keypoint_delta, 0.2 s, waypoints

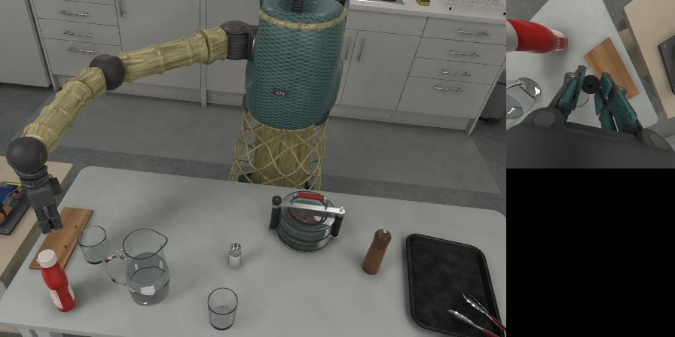R -492 883 769, -1 100 -1, -56 0 83, 27. Base. Camera 1071, 5 65 76, 100 -7 0

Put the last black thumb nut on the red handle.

R517439502488500525514500478 B500500500
